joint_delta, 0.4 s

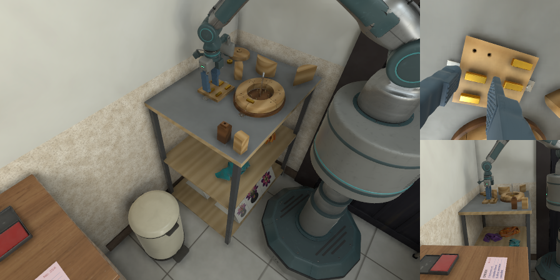R joints -25 54 88 -10 40 -161, 598 232 49, 3 -11 -99, 23 -97 12, 42. Torso joints 251. Base. Camera -133 792 705, 54 -39 -75, -59 -81 0

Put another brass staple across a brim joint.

R498523495496483508500 B500500500
